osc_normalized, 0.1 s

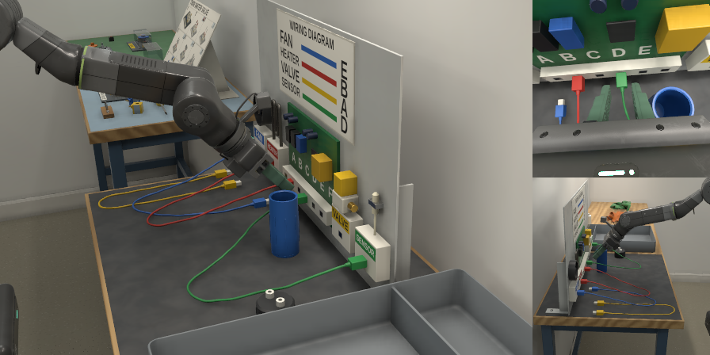R 698 -161 969, 67 0 -75, 0 -100 0, 29. Base. Camera 335 -1255 1470, 27 88 -39, 95 -31 -5

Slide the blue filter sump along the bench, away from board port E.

[-0.046, -0.042, 0.098, 0.006, 0.036, 0.000, -0.25, 0.000, 0.000, 0.000]
